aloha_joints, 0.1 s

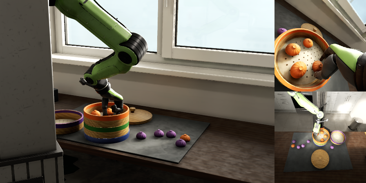R joints -42 44 113 -72 95, 201 -431 110, -13 4 -99, 37 -92 -8, 29, tips 15 17 124, 15 77 125, 6 44 74, -10 40 66. Torso joints 911. Camera -1253 105 668, 88 -39 -28, -41 -91 1
[-0.724, 0.762, 1.964, -1.257, 1.662, 0.30, 0.015, 0.017, 0.124, 0.015, 0.077, 0.125, 0.006, 0.044, 0.074, -0.010, 0.040, 0.066, 0.911]

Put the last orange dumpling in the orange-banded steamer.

[-0.753, 0.803, 2.012, -1.288, 1.705, 0.30, 0.015, 0.016, 0.124, 0.015, 0.078, 0.125, 0.006, 0.044, 0.074, -0.010, 0.040, 0.066, 0.911]
